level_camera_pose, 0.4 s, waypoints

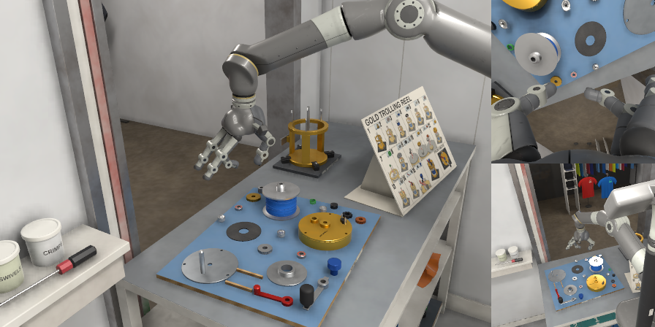R -25 544 1194, -3 100 8, -88 1 -47, 48, tips 0 -42 168, 30 124 157, 0 29 160, -30 124 157. Base. Camera 1522, -2 41 91, 100 4 0
R494636549497600508412501453048t500500500i500500500m500500500r500500500 B500500500

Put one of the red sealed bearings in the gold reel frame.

R486656559496600508411500454034t500511491m500498500
